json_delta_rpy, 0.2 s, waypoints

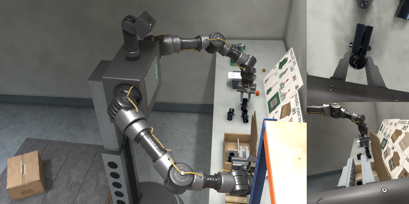R 588 -155 250, -8 100 0, 100 8 0, 14. L 590 485 44, 0 0 -100, -99 10 0, 32. Base. Camera 529 -1276 1394, -24 75 -62, 97 24 -7

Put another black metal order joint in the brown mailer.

{"right": {"position": {"x": 0.0, "y": -0.2, "z": 0.0}}, "left": {"position": {"x": 0.2, "y": 0.0, "z": -0.3}, "grip": 0.00}}
